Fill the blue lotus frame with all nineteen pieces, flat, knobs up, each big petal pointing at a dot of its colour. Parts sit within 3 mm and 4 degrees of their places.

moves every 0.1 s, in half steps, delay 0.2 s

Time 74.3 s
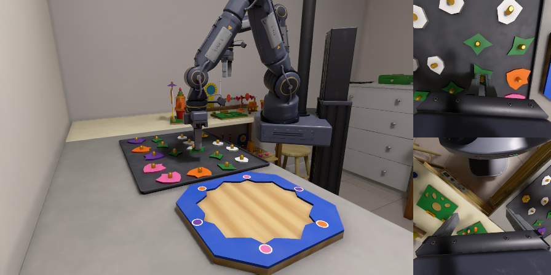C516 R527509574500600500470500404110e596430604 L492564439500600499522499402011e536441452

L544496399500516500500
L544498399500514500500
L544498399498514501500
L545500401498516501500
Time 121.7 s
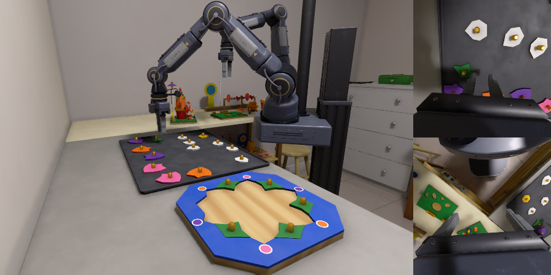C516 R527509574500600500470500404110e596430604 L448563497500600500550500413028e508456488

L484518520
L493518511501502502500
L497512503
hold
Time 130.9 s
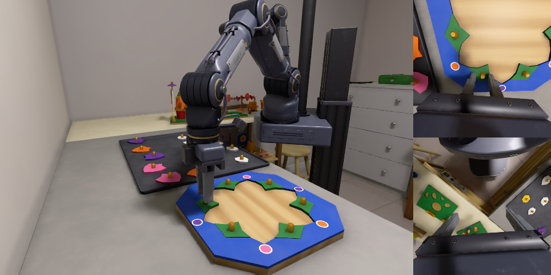C516 R527509574500600500470500404110e596430604 L498567366500600500533500406028e530467425

L464484556500526500500
L454490570500526500500
L446494584500528500500
L443496589500528500500
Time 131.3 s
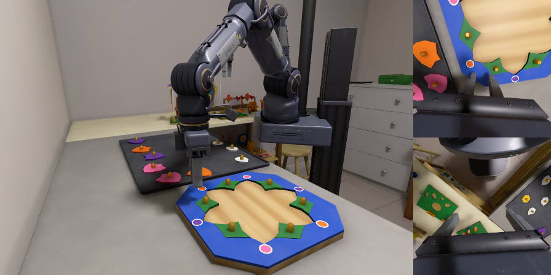C516 R527509574500600500470500404110e596430604 L491563377500600500516500401028e529461430

L447498587500528500500
L452500577501526502500
L457504567503526501500
L468510551502524499500
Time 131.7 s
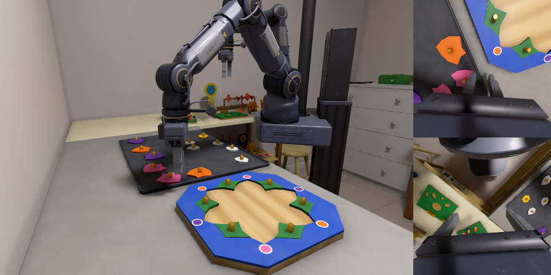C516 R526509574500600500470500404110e596430604 L479563395500600500495500400028e526457437

L477516539500522500500
L487518523500518500500
L494516513500512500500
L499510504
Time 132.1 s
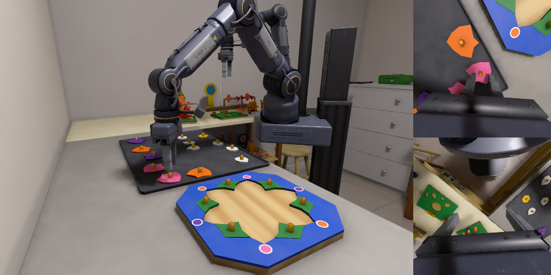C516 R526509574500600500470500404110e596430604 L473566404500600500481500402028e524458439

L501502504
hold
hold
L502510499
L502522499
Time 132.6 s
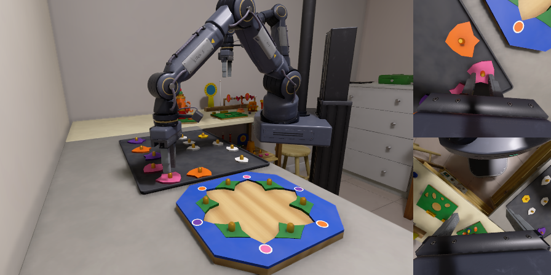C516 R527509574500600500470500404110e596430604 L473568405500600500477500403028e522459439

L503524501
L503518501
L503508501
hold
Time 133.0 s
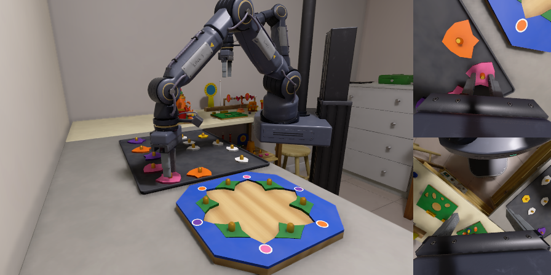C516 R526509574500600500470500404110e596430604 L473572404500600500477500403028e521461438

hold
L503498501500500500472
hold
hold
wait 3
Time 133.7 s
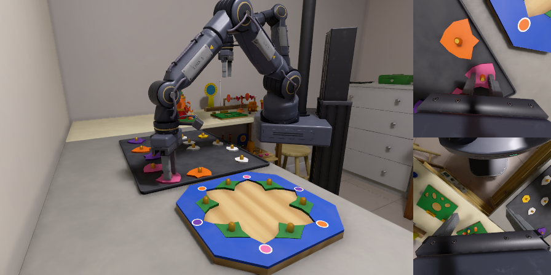C516 R527509574500600500470500404110e596430604 L473573404500600500477500403022e521462438

hold
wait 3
L503480501
L503462501500498500500
L506452500500488500500
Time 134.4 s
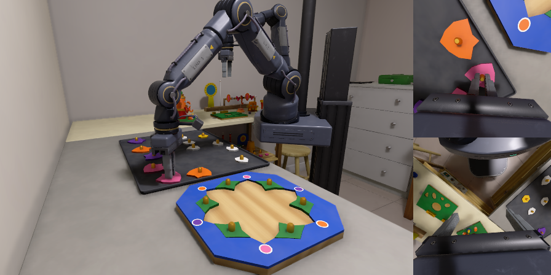C516 R527509574500600500470500404110e596430604 L473573404500600500477500403011e521462438

L512456498500478500500
L517466494500470500500
L525478492500464500500
L531486492500462500500
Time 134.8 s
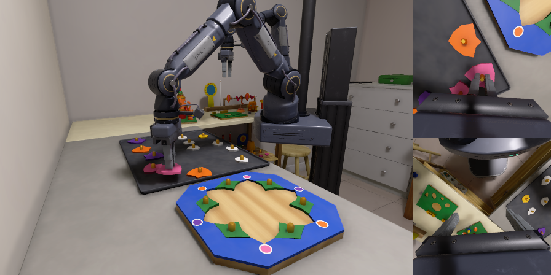C516 R527509574500600500470500404110e596430604 L474564404500600500488500401011e524456440

L537492490500462500500
L538496487500460500500
L539498485500460500500
L538498487500462500500
